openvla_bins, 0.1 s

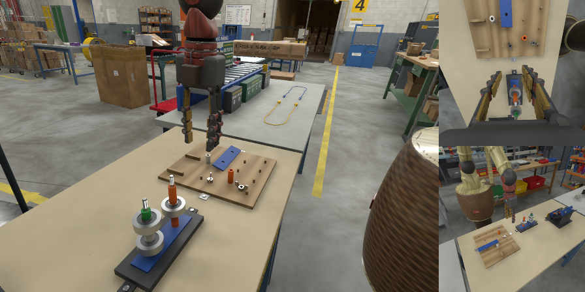R -43 -21 547, -4 89 45, 90 22 -37, 51. Base. Camera 396, 3 -89 -45

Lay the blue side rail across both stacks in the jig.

134 126 145 128 128 128 98 128 128 128
